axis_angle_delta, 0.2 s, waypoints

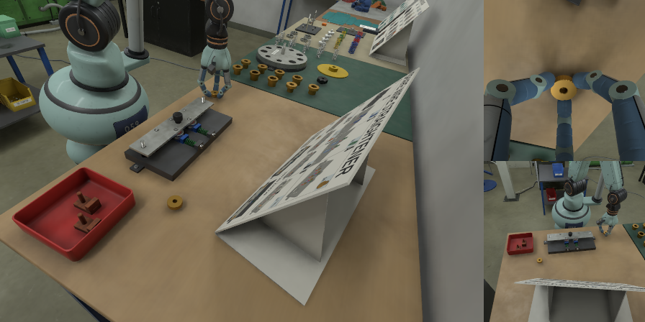R 270 156 18, -1 0 -100, -99 13 1, 25, tips 0 -20 146, 17 10 146, -19 11 147. Base. Camera 650 -495 423, -26 68 -68, 88 45 12

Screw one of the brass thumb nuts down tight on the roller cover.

position: 0.0 0.0 0.6; rotation: -0.86 -0.51 0.00 0.5; gripper: 0.9; thumb: 0.0 1.4 -0.6; index: -1.9 -1.1 -1.0; middle: 1.8 -1.1 -1.1
base: 0.0 0.0 0.0
